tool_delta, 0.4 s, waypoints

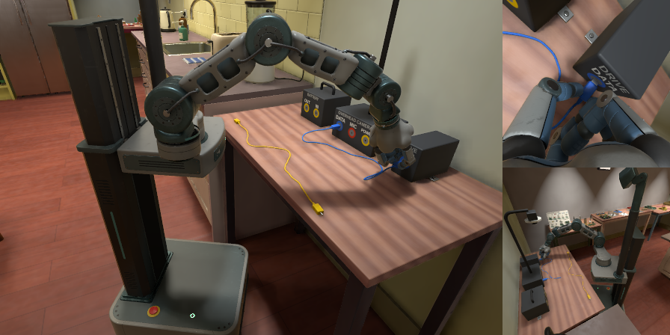R 426 421 748, 47 85 22, 42 0 -91, 13, tips 0 -19 158, -23 0 94, 0 13 157, 16 0 122. Base. Camera 482, 1 51 86, 100 -1 0

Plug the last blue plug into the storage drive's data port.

R504499500500501500487t500507498i500500504m500490496r508500487 B500500500
